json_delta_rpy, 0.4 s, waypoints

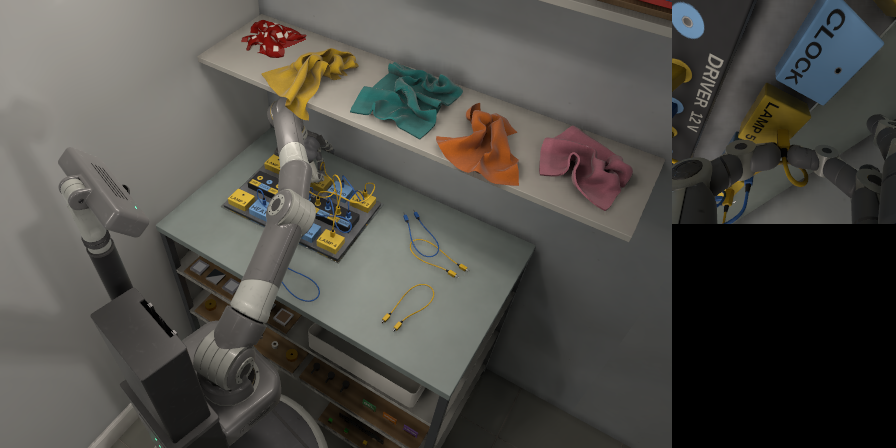R 712 369 63, 32 -21 -92, 70 71 8, 5, tips 0 -15 158, 30 95 176, 0 13 160, -30 99 175. Base. Camera -233 -691 1381, 46 48 -74, 73 -69 0

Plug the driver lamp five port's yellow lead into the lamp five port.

{"arm": {"position": {"x": 0.8, "y": -0.3, "z": 1.2}, "rotation": {"roll": -0.4, "pitch": 0.5, "yaw": -0.1}, "grip": 0.00, "thumb": {"thumb_x": 0.0, "thumb_y": 20.1, "thumb_z": -13.3}, "index": {"index_x": 0.0, "index_y": 0.4, "index_z": -0.1}, "middle": {"middle_x": 0.0, "middle_y": -30.9, "middle_z": -20.8}, "ring": {"ring_x": 0.0, "ring_y": -0.2, "ring_z": 0.1}}, "base": {"forward": 0.1, "left": 0.0, "turn_left": 0.0}}
